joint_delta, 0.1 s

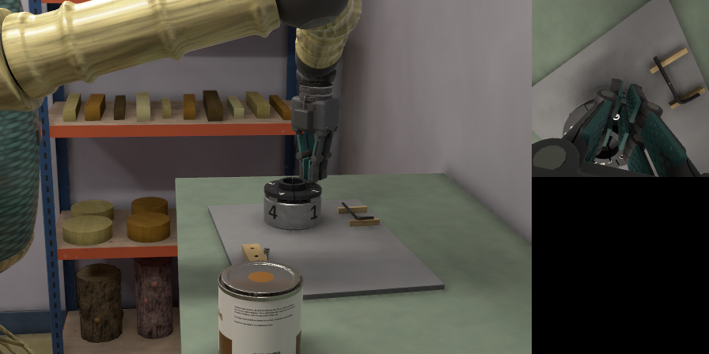R joints 108 15 67 98 106 71 -143, 702 112 96, 0 0 -100, 64 -77 0, 8. Torso joints 775. Base. Camera 300 -1291 517, 21 94 -29, 98 -21 2

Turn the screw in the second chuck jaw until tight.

R507499490498507492612492 B500500500
